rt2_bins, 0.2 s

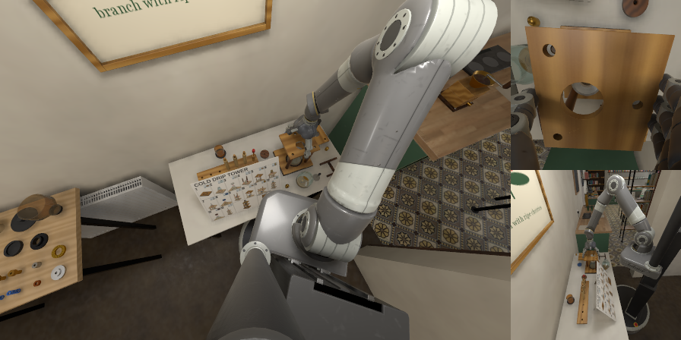R 506 84 212, 0 0 -100, 80 60 0, 147, tips 0 -86 177, 30 85 179, 0 85 179, -30 85 179. Base. Head 17 69. Camera -6 173 995, 35 10 -93, 29 -96 0

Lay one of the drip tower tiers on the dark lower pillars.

0 128 128 124 128 128 128 33 128 128 128 128 128 128 128 128 128 128 128 128 128 128 128 128 128
